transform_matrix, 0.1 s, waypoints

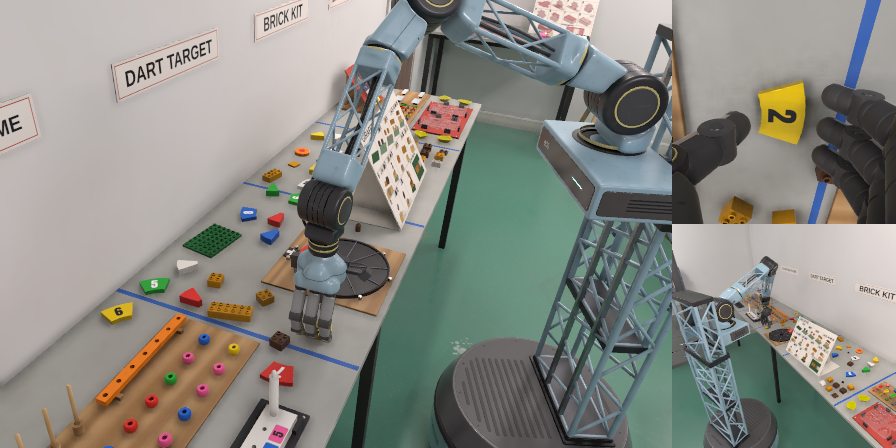R 703 296 40, -1 1 -100, 29 96 1, 57, tips 0 -41 176, 30 39 179, 0 39 178, -30 38 178. Base. Camera 706 1174 826, -2 -85 -53, -100 -1 6
matrix: -0.958 0.286 -0.008 0.703 0.286 0.958 0.011 0.296 0.010 0.008 -1.000 0.040; gripper: 0.057; thumb: 0.000 -0.041 0.176; index: 0.030 0.039 0.179; middle: 0.000 0.039 0.178; ring: -0.030 0.038 0.178
base: 0.000 0.000 0.000

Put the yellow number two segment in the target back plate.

matrix: -0.954 0.300 -0.004 0.704 0.300 0.954 0.001 0.297 0.004 -0.001 -1.000 0.030; ring: -0.030 0.039 0.178
